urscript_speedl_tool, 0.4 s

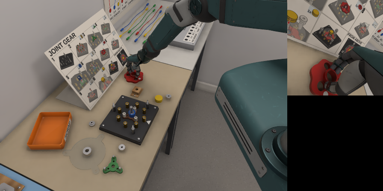R -44 708 846, 0 100 3, -60 -2 80, 30, tips 15 26 124, 24 71 125, 6 70 124. Base. Camera 733, 0 72 70, 100 -1 0

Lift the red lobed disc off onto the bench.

speedl(in_tool([0.000, 0.001, -0.014, 0.00, 0.00, 0.00]), a=5)
rq_move(158)
set_thumb([-0.008, -0.078, 0.023])
set_index([0.005, 0.049, 0.011])
set_middle([0.001, 0.041, 0.012])
set_base([0.000, 0.000, 0.000])
